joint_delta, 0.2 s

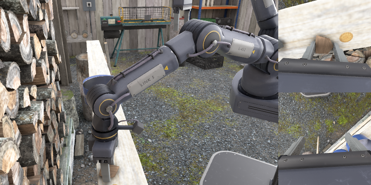R joints -48 41 -7 65 -10 87 44, 438 84 1080, 0 0 -100, 0 100 0, 110. L joints 55 58 -10 38 -2 66 -31, 373 731 761, 0 0 -100, -47 88 0, 48. Torso joints 475. Camera 45 1091 1228, 48 -77 -42, -85 -53 0

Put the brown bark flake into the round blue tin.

R500500500501500500500500 L492475499520499502503492
